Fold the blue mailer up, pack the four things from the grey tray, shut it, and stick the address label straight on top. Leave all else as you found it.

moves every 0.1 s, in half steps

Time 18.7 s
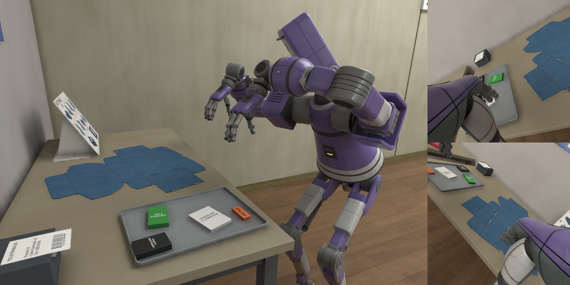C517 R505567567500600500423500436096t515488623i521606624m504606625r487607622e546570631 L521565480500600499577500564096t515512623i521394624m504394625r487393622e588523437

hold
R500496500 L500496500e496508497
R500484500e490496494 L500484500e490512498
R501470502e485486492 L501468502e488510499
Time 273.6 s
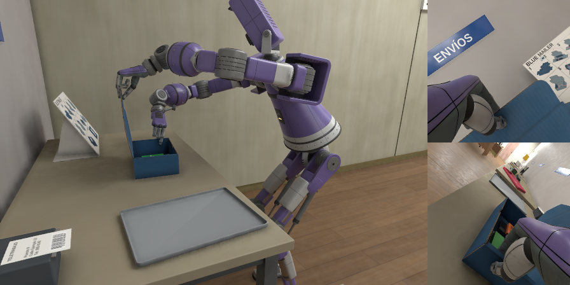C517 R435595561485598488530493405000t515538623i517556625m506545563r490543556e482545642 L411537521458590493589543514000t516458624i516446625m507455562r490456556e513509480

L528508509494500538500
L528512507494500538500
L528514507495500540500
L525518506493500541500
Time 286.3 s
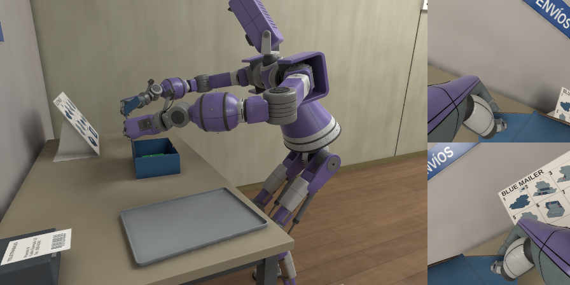C517 R400562561506544410400500494000t515539624i517551625m507545563r490543556e483537648 L427562482449544574582500557000t515461624i517450625m506455563r490458556e546538451

Le502548510
Le504552514
Le501548515
Le500546518
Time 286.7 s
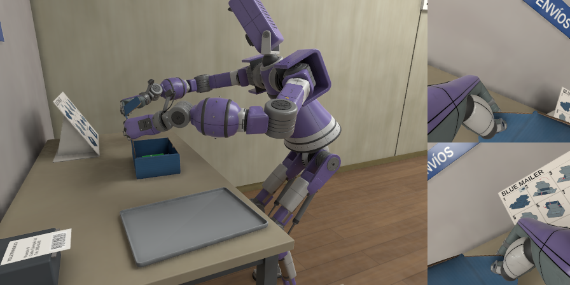C517 R400562561506544410400500494000t515539624i517551625m507545563r490543556e483537648 L427562482449544574582500557000t515461624i517450625m506455563r490458556e546548453

Le499548521
Le496550524
Le493550528
Le495538522
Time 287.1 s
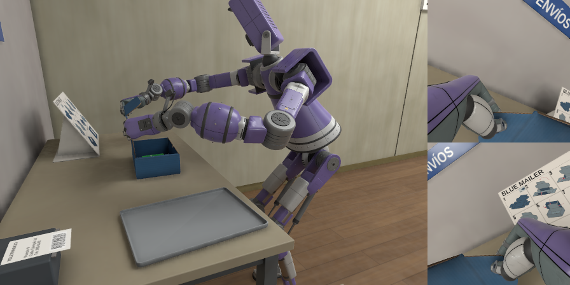C517 R400562561506544410400500494000t515539624i517551625m507545563r490543556e483537648 L427562482449544574582500557000t515461624i517450625m506455563r490458556e545557458

R500500500e504522498
Re507536497
Re507542492
Re506540490
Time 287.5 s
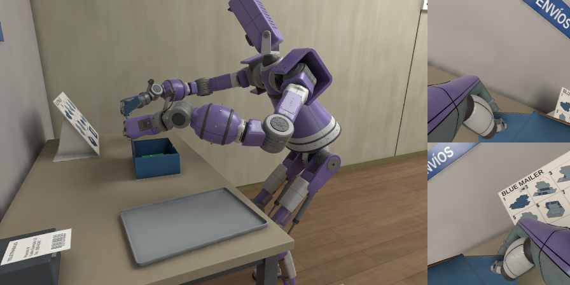C517 R400562561506544410400500494000t515539624i517551625m507545563r490543556e484543648 L427562482449544574582500557000t515461624i517450625m506455563r490458556e545560460

Re507540488
Re508542485
Re508542480
Re508542479
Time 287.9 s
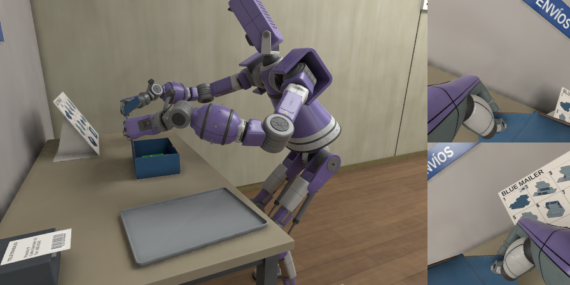C517 R400562561506544410400500494000t515539624i517551625m507545563r490543556e485551644 L427562482449544574582500557000t515461624i517450625m506455563r490458556e545559460

Re508542474
Re509542472
R503500501498508501500e513536485 L504502500500492500500
R510500502498522501500e520528510 L511502504501480502500
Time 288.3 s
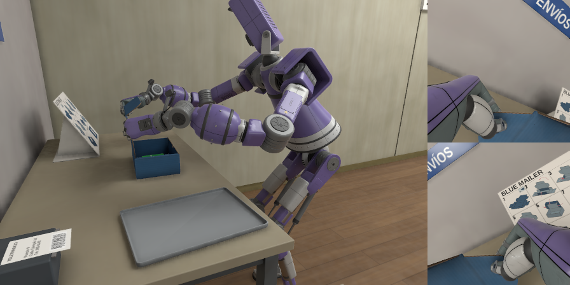C517 R400562561505544410400500494000t515539624i517551625m507545563r490543556e487560640 L427562482448544573582500558000t515461624i517450625m506455563r490458556e545560459

R515500504498530501500 L515502508501470502500
R517500503498534501500 L516500510501466502500
R518500500496534500500 L514500511501464502500
R519500498496536500500 L514502511502464504500
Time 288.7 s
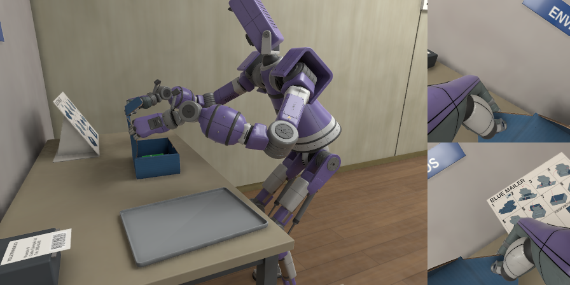C517 R402562562486543411401500515000t515539624i517551625m507545563r490543556e492565643 L429562484434543562568500573000t515461624i517450625m506455563r490458556e549566462

R519500498496536502500 L515502513503462505500
R521500497495538503500t505526488 L516500515503462505500
R522500496495536503500 L515500517503464505500
R523500493496530502500e521540466 L516500519502468504500
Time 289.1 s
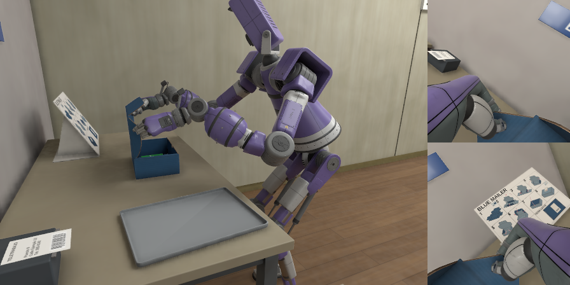C517 R406561562461539417409500542000t514539624i517551625m507545563r490543556e498575638 L432561486418540542545500589000t514461624i517450625m506455563r490458556e549576471

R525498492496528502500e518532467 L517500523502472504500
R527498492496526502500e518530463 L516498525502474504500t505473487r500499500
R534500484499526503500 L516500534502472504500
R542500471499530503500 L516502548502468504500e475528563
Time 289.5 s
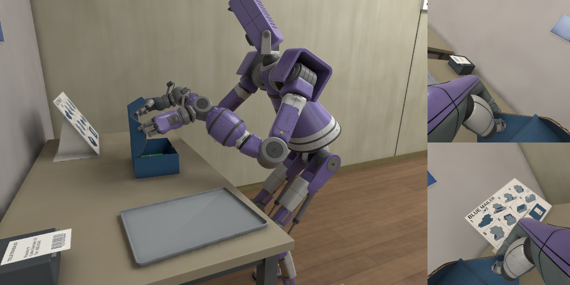C517 R411561561445537425419500559000t514540623i517551626m507545563r490543556e502581631 L436561489411537525527500596000t515460623i517449625m506455563r490457556e546583480

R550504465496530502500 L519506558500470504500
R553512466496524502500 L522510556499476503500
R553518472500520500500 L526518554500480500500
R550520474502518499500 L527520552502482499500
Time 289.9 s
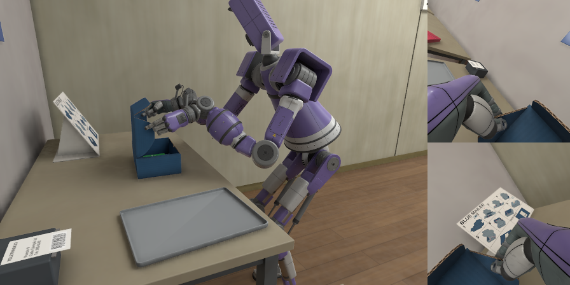C517 R420563557431535436432500573000t516540624i517552626m507545563r490543556e508588620 L440563498407536507508501600000t516461623i517448626m506455563r490457556e543588492

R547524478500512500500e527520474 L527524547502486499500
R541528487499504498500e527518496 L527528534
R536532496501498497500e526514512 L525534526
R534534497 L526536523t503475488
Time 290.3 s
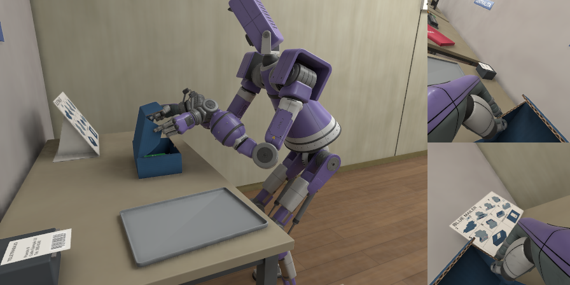C517 R428567557426534442438500579000t516540624i517553626m507545563r490543556e514592618 L447567503406534499499501600000t516460623i517447626m506455563r490457556e546592498

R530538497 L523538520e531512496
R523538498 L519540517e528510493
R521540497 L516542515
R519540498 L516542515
